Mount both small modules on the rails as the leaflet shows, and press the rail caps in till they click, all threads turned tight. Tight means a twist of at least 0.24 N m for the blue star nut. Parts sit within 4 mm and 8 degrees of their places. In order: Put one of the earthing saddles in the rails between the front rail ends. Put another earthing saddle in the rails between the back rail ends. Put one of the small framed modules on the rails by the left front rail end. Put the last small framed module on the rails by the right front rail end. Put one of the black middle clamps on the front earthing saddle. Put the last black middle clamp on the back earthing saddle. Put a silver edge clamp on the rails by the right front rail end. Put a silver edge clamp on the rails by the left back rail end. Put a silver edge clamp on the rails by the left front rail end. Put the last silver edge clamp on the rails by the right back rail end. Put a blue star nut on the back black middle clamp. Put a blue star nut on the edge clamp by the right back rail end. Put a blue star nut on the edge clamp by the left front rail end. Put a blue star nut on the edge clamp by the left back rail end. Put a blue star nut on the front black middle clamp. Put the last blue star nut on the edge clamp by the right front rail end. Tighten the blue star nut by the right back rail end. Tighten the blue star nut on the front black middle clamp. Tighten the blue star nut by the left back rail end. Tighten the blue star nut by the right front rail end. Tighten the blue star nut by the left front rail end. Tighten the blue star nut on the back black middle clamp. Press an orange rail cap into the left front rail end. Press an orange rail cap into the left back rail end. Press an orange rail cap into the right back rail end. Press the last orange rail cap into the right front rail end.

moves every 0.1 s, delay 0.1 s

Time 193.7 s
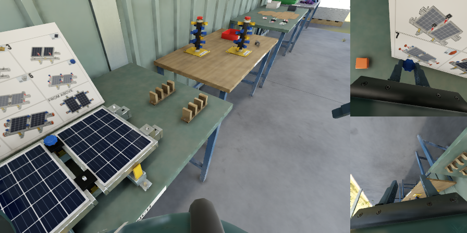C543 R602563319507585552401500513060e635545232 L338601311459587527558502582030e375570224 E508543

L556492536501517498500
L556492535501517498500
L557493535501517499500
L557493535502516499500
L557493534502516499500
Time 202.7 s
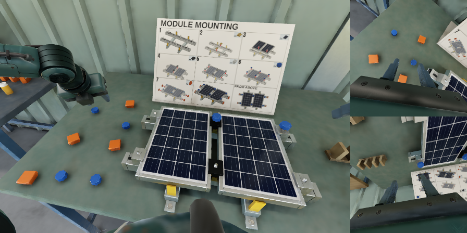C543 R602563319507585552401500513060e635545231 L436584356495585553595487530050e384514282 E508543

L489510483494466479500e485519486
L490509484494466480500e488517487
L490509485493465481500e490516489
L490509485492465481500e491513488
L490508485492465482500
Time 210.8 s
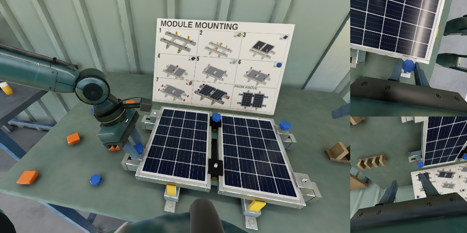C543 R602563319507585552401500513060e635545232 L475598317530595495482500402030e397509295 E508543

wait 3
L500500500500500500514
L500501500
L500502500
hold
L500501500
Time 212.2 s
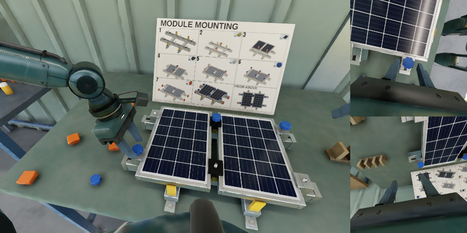C543 R602563319507585552401500513060e635545231 L473593317530595495483500402049e395509293 E508543

L454501491499496493500
L451516490499494490500
L453525490499493489500
L456529490499494489500
L460533490498494490500e484577439
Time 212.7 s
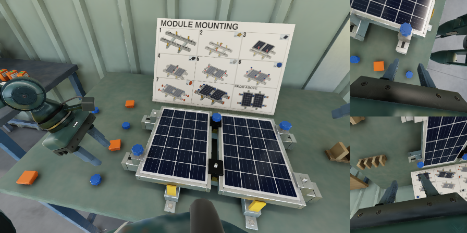C543 R602563319507585552401500513060e635545231 L449597312545589498492502400050e372530267 E508543

L464535490498495491500
L472531492498496494500
L484524495499498496500
L493514499
L497506500
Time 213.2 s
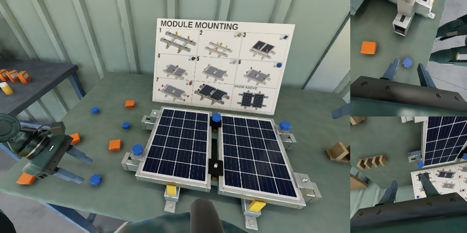C543 R602563319507585552401500513060e635545231 L435612309557582499499500400050e369558244 E508543

hold
hold
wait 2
L501499500
hold
hold
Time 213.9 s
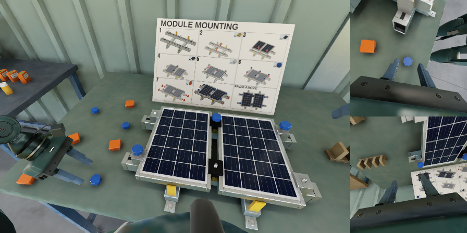C543 R602563319507585552401500513060e635545231 L435612309557582499499500400050e369558243 E508543

hold
L504513500500501500500
L508525500500503500500
L509529500500503500500
L507525500500502500500
L504517500e500487516
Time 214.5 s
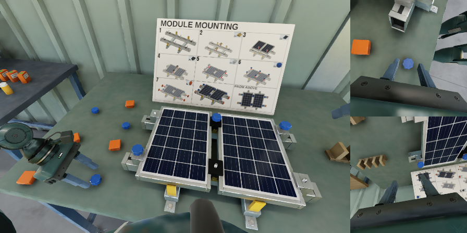C543 R602563319507585552401500513060e635545231 L438620309557582497496500400050e368553249 E508543

L501508500e500500503
Le501506499
hold
hold
hold
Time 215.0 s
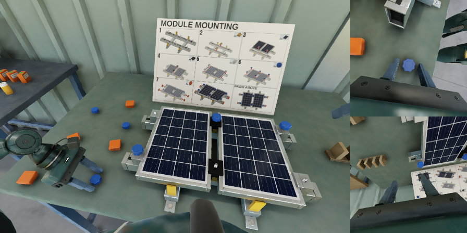C543 R602563319507585552401500513060e635545232 L439624309557582497495500400050e368551253 E508543

L500500500500500500460
L500500500500500500460
L500500500500500500460
L500500500500500500462
hold
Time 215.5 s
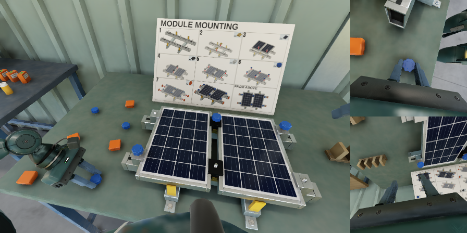C543 R602563319507585552401500513060e635545231 L439624309557582497495500400030e368551253 E508543

hold
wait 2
L502489508
L505479517
L508478523
L512483525
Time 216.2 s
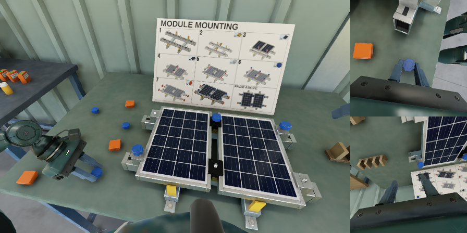C543 R602563319507585552401500513060e635545231 L440619313557582497495500400030e369552254 E508543

L513484526500501500500
L515483529
L521481537500502500500
L527479544500503500500
L532477548501504500500
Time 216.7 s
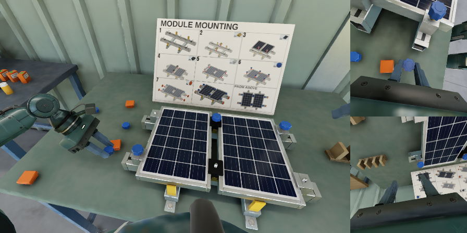C543 R602563319507585552401500513060e635545232 L449610329557582495492499400030e377571265 E508543

L535476549501504500500
L538476548501504500500
L540476545501503500500
L543478540501503500500
L544480534501503500500
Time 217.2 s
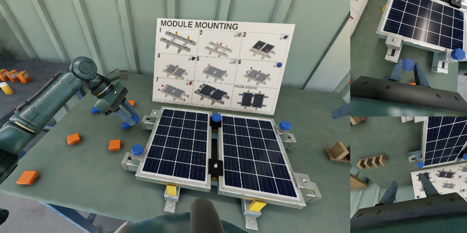C543 R602563319507585552401500513060e635545231 L468598353556582491485499401030e400578293 E508543

L538488523
L528496512
L515501504
L505501501
hold
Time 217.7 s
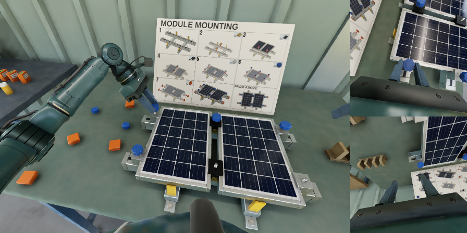C543 R602563319507585552401500513060e635545232 L482594362556583490483500401030e416574306 E508543

hold
L500502500
L500504500500500499500
L500505500
L500505500
L500505500
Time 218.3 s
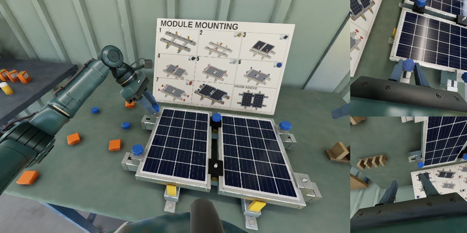C543 R602563319507585552401500513060e635545231 L483596362556582490483500401030e416575305 E508543

L500505500
L500504500
hold
hold
L500500500
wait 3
L500501500500500500514
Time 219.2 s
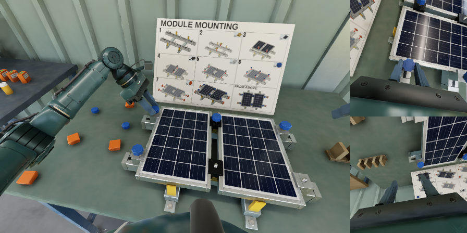C543 R602563319507585552401500513060e635545231 L482597362556582490483500401030e416576305 E508543

L500502500
L500503500
hold
hold
hold
L497488501
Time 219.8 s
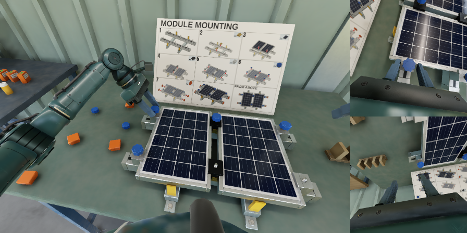C543 R602563319507585552401500513060e635545231 L482597362556582490483500401044e416576305 E508543

L490477503500501500506
L474475510502502501500
L458483516505504504500
L447495521510509508500
L442506523515514513500
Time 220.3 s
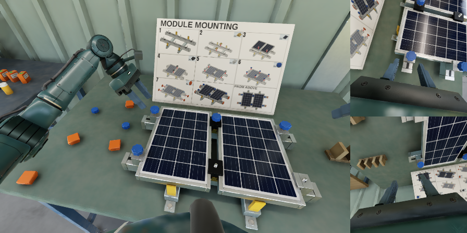C543 R602563319507585552401500513060e635545231 L472589365554584491480503402050e413570306 E508543

L441514524518518517500
L441517524519521520500
L442519524518523522500
L442520524516524524500
L443521524515524524500
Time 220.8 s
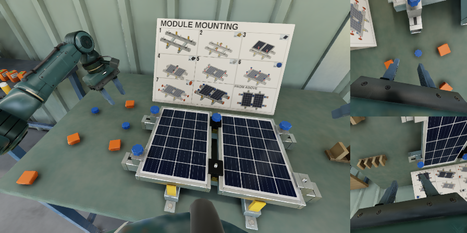C543 R602563319507585552401500513060e635545231 L442596378525596506446519418050e406563305 E508543

L443522524513523524500e489494495
L446525523510520522500
L452524521507517519500
L466523515504511513500
L479518510503506507500
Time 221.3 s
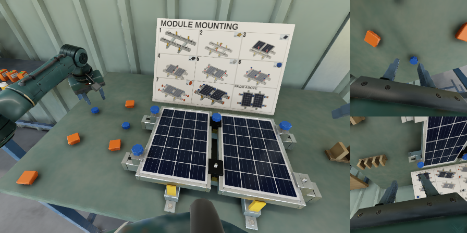C543 R602563319507585552401500513060e635545231 L414607390491597523415505448050e402561304 E508543

L491510505501503503500
L497504502
hold
L501500500
hold
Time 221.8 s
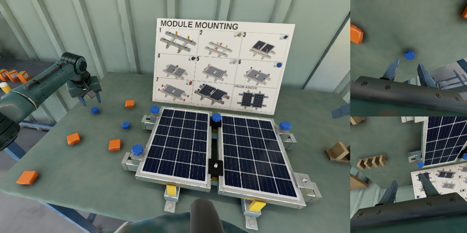C543 R602563319507585552401500513060e635545231 L408612392486596526412500453050e403562304 E508543

hold
L499513501
L498525501501500500500
L498530501
L498526502
L499517502
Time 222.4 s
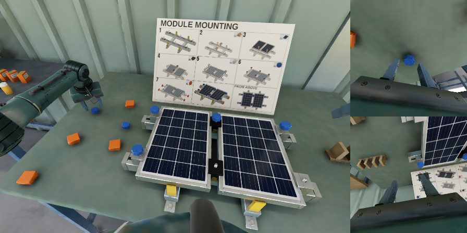C543 R602563319507585552401500513060e635545231 L408620393486595526412500453050e405565304 E508543

hold
L500501501
hold
hold
hold
L500500500500500500460
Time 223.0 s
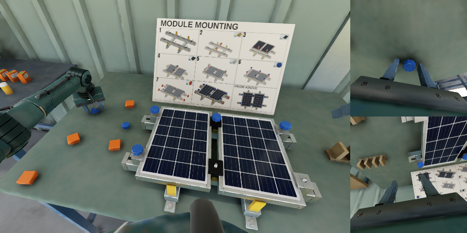C543 R602563319507585552401500513060e635545231 L407625393486595526412500453050e407567304 E508543

L500500500500500500460
L500500500500500500460
L500500500500500500461
hold
hold
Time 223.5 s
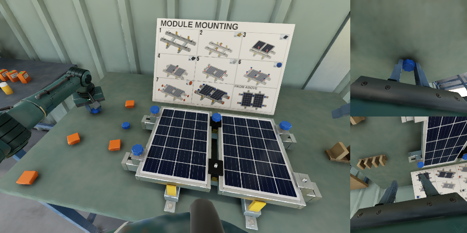C543 R602563319507585552401500513060e635545232 L407625394486595527412500453030e407567304 E508543

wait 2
L504488496
L509475492
L519465484
L531463477499502500500e482490491
L540467471497508500500
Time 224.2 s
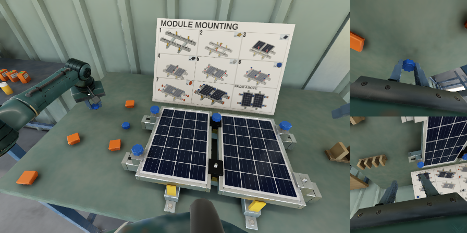C543 R602563319507585552401500513060e635545231 L413614389486595527412500453030e402565302 E508543

L546472467496514500500
L549478465495519500500
L551482464495522500500
L551486464494524500500
L553488463495526499500
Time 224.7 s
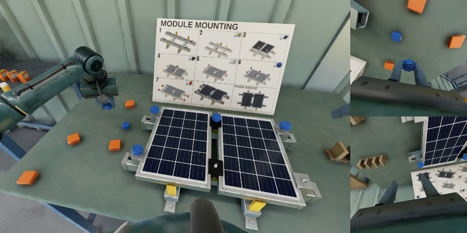C543 R602564319507585552401500513060e635545231 L437601371493597524402497481030e397563299 E508543

L554489463495528499500
L554490463496529499500e510499508
L554491463496530498500
L553493463497531498500
L554494463498531498500
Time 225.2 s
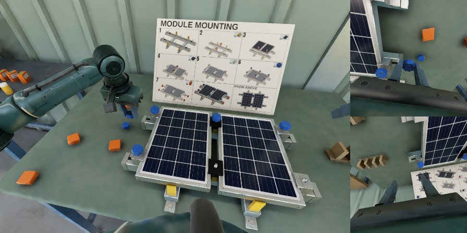C543 R602564319507585552401500513060e635545231 L465596352505598518405499532030e401563302 E508543

L554494464499530498500
L554494464500530497500
L554495463500529496500
L554497463501528496500
L553497463502526496500
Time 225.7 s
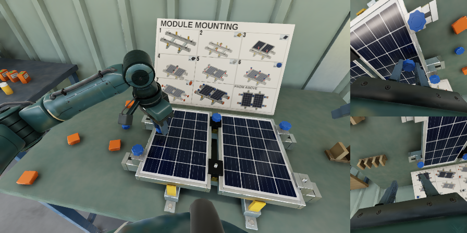C543 R602564319507585552401500513060e635545231 L493593333517598512435502576030e413566308 E508543

L553498464502525496500e536500512
L552499464502523497500e539502510
L551501465503520497500e541502508
L548504467503516497500e541504504
L537506474502510498500
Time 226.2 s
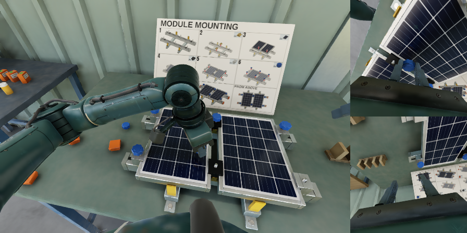C543 R602563319507585552401500513060e635545231 L520593314527596507472500596030e433567314 E508543

L525506482500505499500
L512505492
L504502498
L500500500500500499500
hold
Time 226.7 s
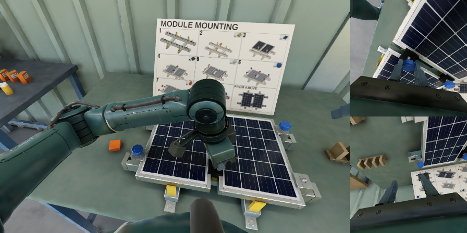C543 R602564319507585552401500513060e635545231 L529595307528596506478500598030e444569314 E508543

hold
L499501500
L498503499
L499505499
L499506500
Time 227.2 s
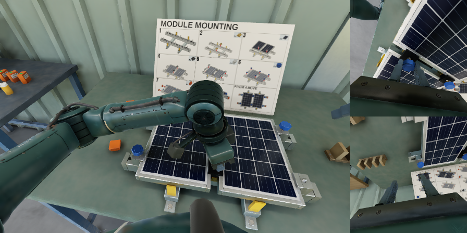C543 R602564319507585552401500513060e635545231 L529596307529596506479500598030e443570314 E508543

L500507500
L500506500
L500504500
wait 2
L500500500
hold
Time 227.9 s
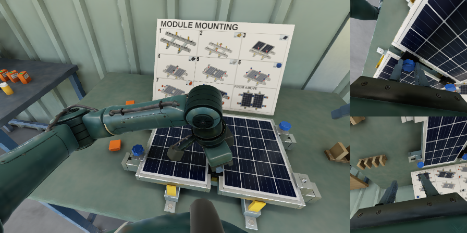C543 R602564319507585552401500513060e635545231 L529598307529595506478500598030e442571313 E508543

hold
hold
L500501500500500500514
L500502500
L500503500
hold
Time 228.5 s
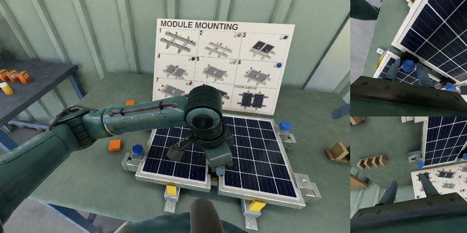C543 R602564319507585552401500513060e635545231 L529598307529595506478500598044e442571313 E508543

L500501500
hold
hold
L497488501
L491476505500500500506
L476474518501502500500
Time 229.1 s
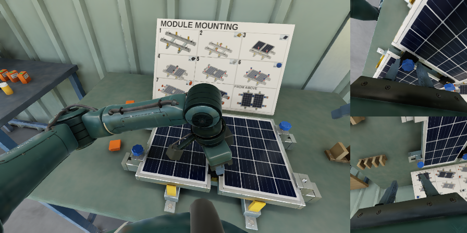C543 R602564319507585552401500513060e635545231 L528596307529595506478500598044e442571313 E508543

L460482531504507501500
L452491539510517502500
L452498540517526503500
L454502538521531505500
L457504535522533506500
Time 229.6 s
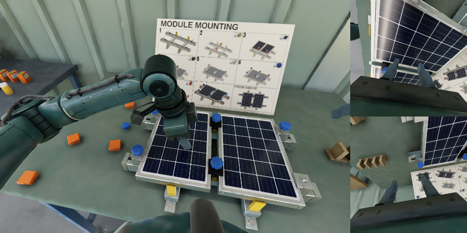C543 R602564319507585552401500513060e635545231 L507589325529594516506482598050e423564313 E508543

L461505532522533508500
L462506531523533509500
L464506529523532511500
L464507528523532512500
L465508527522531514500
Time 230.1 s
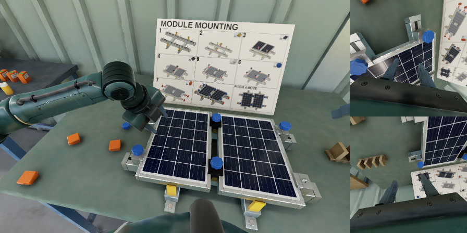C543 R602564319507585552401500513060e635545231 L487592341530588537561453564050e401560303 E508543

L464509526522530515500
L463509526523529516500
L461511526523529518500
L460514525523528519500
L459517524522527520500
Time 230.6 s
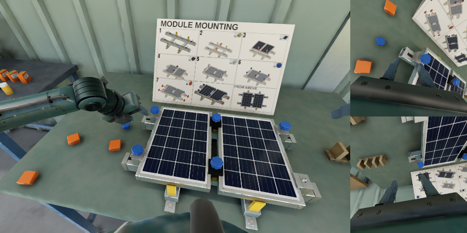C543 R602564319507585552401500513060e635545231 L467597355530578555593463503050e386556290 E508543

L457523521521525520500
L458527517520522519500
L469528510514515514500
L482524504508508508500
L493515501503503504500
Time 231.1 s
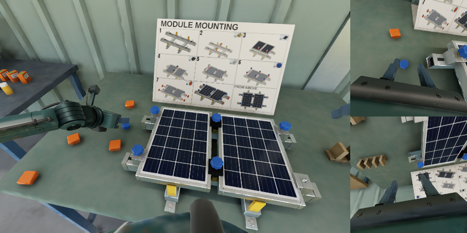C543 R602564319507585552401500513060e635545231 L448610363530567568592498461050e377554278 E508543

L498505500501501501500
hold
L500500500
L500501501500501500500
L501506504500505500500
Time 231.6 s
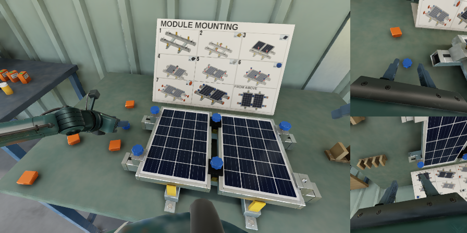C543 R602564319507585552401500513060e635545231 L447612363530566568591500460050e377555277 E508543

L503512506500510500500
L504518508500514500500
L504521510500514500500
L504519510500509499500
L504516507
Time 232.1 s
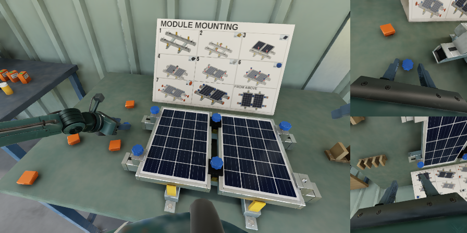C543 R602564319507585552401500513060e635545231 L449620367543566561582500443050e379556280 E508543

L503510503500501500500
L501505501
L500502501
L500501500
L500500500
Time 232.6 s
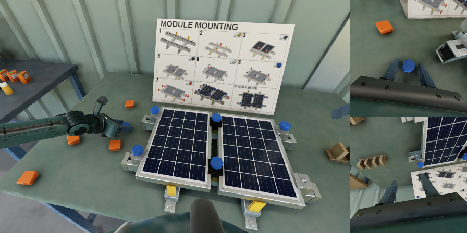C543 R602564319507585552401500513060e635545231 L450624369544566561581500442050e381558283 E508543

hold
L500500500500500500460
L500500500500500500460
L500500500500500500460
L500500500500500500460
hold
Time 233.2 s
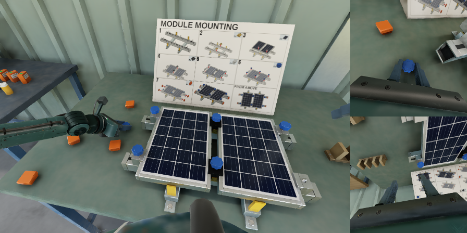C543 R602564319507585552401500513060e635545231 L450624369544566561581500441030e381558283 E508543

hold
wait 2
L501488496
L504474491
L513462484
L523457479
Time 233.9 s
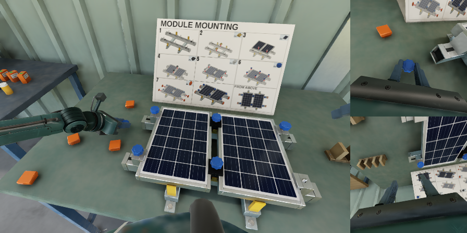C543 R602564319507585552401500513060e635545231 L451617366544566561581500442030e379556281 E508543

L534457476500502501500
L541462474499505501500
L546468473498507501500
L550471472498508501500e512495521
L552475472499509501500
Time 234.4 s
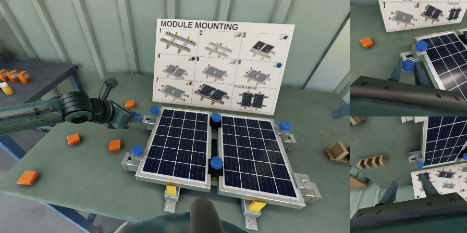C543 R602564319507585552401500513060e635545231 L470597353547568557577500436030e379552283 E508543

L553478472499509501500
L554481472499510501500
L555484472499511501500
L557487472499511500500
L557489472499511500500
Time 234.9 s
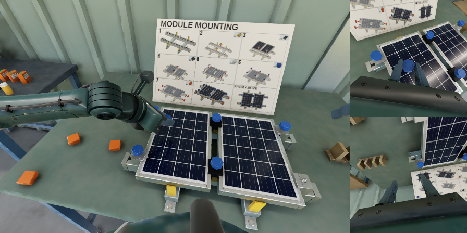C543 R602564319507585552401500513060e635545231 L498587338555570546564501423030e392552298 E508543

L557491472499511500500
L557492472499511500500
L557495472500511499500
L557497472501511499500
L557500473501511499500
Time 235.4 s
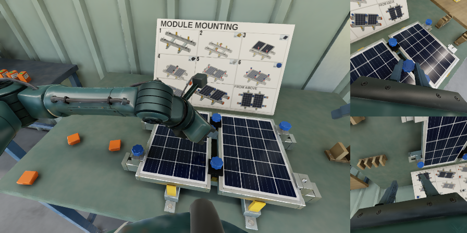C543 R602564319507585552401500513060e635545231 L528583323563570534548500412030e417553313 E508543

L557501473500511499500
L557503473500510498500
L557505473501509498500
L557509473501509498500
L556511473501509498500
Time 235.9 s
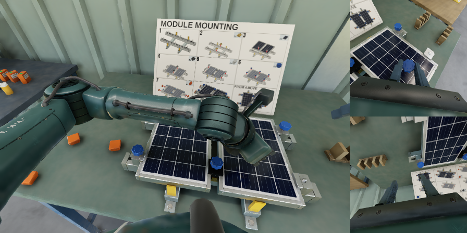C543 R602564319507585552401500513060e635545231 L558585309569569523531500405030e446555318 E508543

L553515475501507498500
L549517477501506498500
L537518483
L523515490500501499500
L510509496500500499500
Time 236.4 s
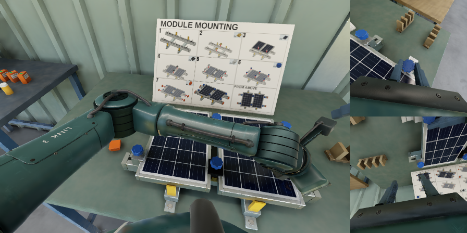C543 R602564319507585552401500513060e635545231 L582593298573567516521501402030e470559313 E508543

L503503499
hold
hold
L500502501
L500503500
L500504500499500499500
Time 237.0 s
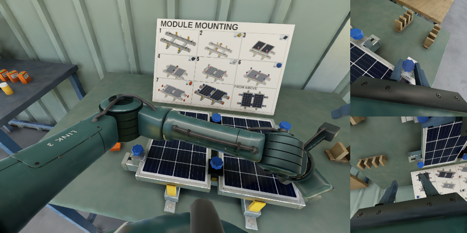C543 R602564319507585552401500513060e635545231 L584595297573566516521500402030e472560312 E508543

L500505500
L500506500500500500500
L500505500
L500503500
hold
hold
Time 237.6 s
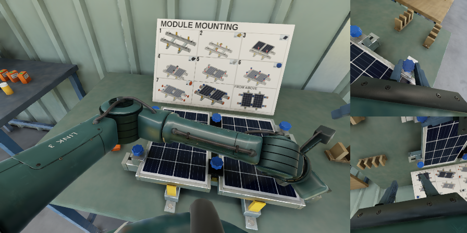C543 R602564319507585552401500513060e635545231 L584597297574566516521500402030e472562311 E508543

L500500500
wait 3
L500501500500500500514
hold
L500502500
hold
hold
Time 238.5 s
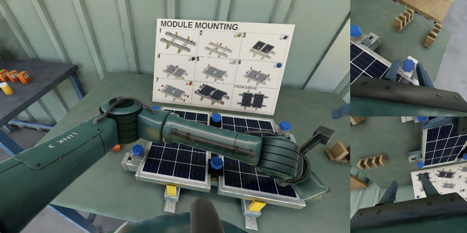C543 R602564319507585552401500513060e635545231 L584597297574566516521500402044e472562311 E508543

hold
R497507508499496498486 L496487499
R494514515497490495500 L491474499499499500500
R492516517494479489500 L484466500492493500503
R493513514492468483500 L480465502483485500500
R494511513490459480500 L480470502473474500500
